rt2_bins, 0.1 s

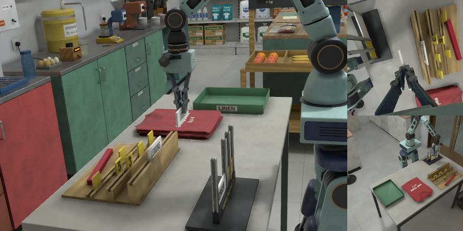R 470 80 1069, 0 0 -100, 100 -1 0, 5. Base. Camera 90 1330 1498, 29 -90 -33, -96 -29 -7

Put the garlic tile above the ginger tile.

0 117 142 131 128 128 128 255 128 128 128
